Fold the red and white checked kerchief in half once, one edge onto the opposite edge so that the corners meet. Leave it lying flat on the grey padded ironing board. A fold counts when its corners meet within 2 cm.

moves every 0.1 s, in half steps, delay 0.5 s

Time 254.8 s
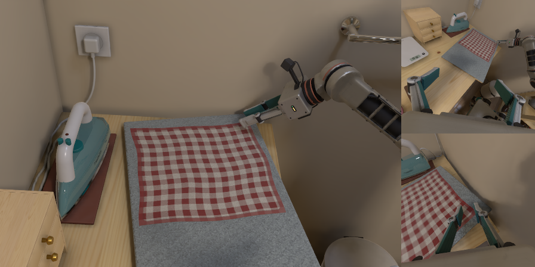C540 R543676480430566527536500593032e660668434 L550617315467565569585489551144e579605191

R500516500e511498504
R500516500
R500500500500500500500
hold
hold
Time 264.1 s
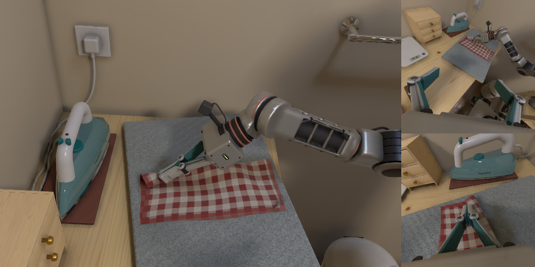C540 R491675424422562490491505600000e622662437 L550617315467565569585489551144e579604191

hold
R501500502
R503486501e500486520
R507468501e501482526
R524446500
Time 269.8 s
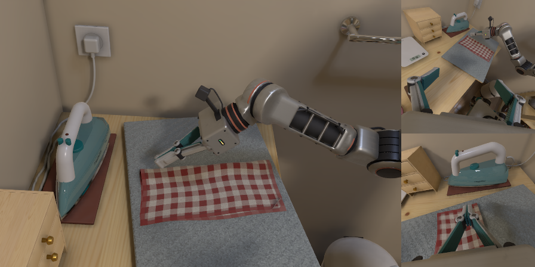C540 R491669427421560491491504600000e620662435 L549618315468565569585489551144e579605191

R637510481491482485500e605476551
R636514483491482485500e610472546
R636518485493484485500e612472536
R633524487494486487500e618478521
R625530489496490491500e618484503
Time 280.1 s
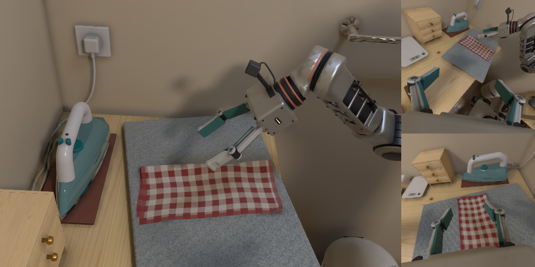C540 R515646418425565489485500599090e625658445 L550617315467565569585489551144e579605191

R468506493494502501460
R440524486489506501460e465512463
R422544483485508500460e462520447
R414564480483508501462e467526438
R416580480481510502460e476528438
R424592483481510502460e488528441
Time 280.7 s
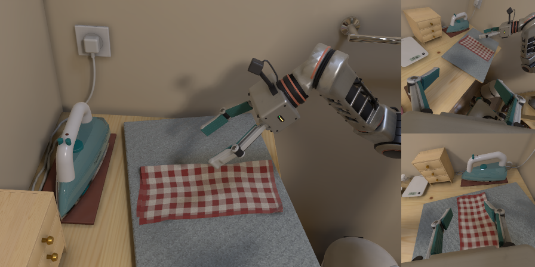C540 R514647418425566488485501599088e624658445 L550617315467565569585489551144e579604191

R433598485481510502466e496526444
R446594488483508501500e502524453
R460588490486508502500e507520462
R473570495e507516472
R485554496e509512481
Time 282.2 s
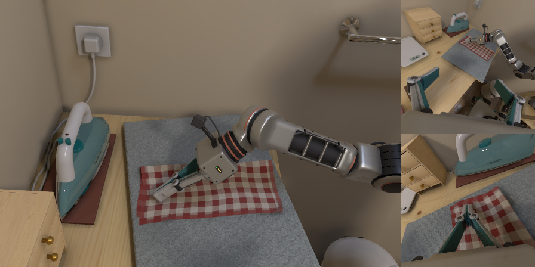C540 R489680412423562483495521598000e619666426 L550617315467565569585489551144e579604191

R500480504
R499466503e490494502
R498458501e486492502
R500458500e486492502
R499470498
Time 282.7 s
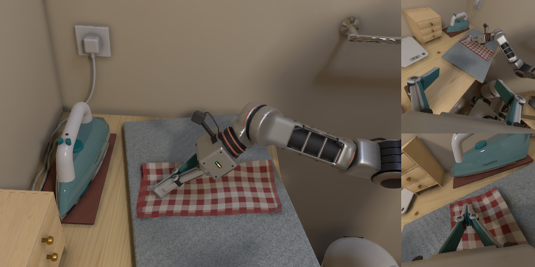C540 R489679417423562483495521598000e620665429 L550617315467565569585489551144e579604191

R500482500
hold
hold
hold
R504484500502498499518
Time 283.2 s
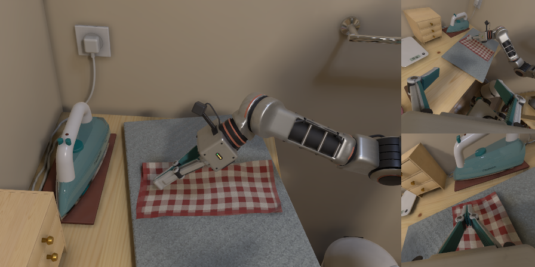C540 R489673417423562483495521598000e617664430 L550617315467565569585489551144e579604191

R512466501506496499540
R528438503513494499540e498486525
R546420505517490499540e503482536
R566412509522490499540e513480547
R583414512522488499540e524478557
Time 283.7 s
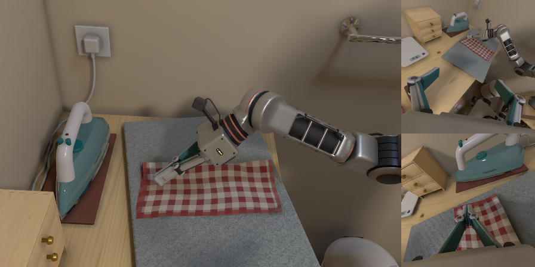C540 R489671417423562483495521598000e617663430 L550617315467565569585489551144e579604191

R595424515523488498540e536476563
R598434516522488499531e543476564
R586450513e540478554
R566466509508494498500e534484539
R540480506
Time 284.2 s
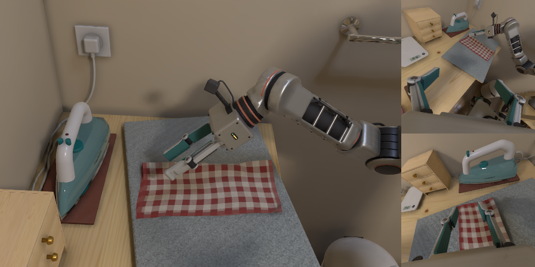C540 R498657418424564486490510599079e619660437 L550617315468565569586489551144e579604191

hold
hold
hold
hold
hold
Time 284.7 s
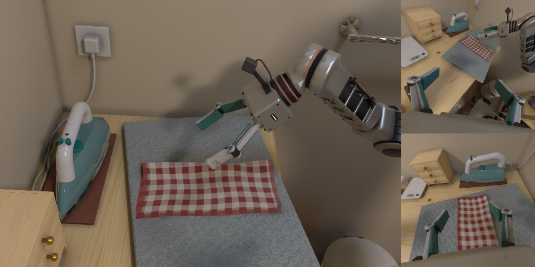C540 R514647420425565488484501599110e626657447 L550617315467565569585489551144e579604191

hold
hold
hold
hold
hold
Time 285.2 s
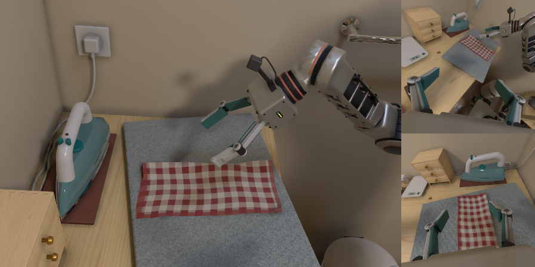C540 R515646421425566488484501599110e627656447 L550617315467565569585489551144e579604191

hold
hold
hold
hold
hold
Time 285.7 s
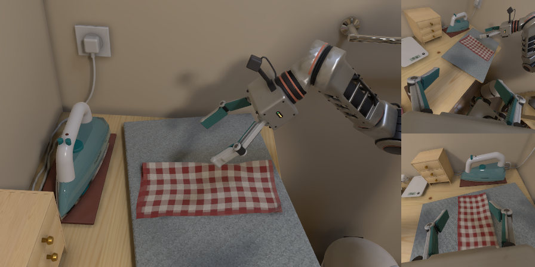C540 R515646421426566488484501599110e627656447 L550617315467565569585489551144e579604191

done
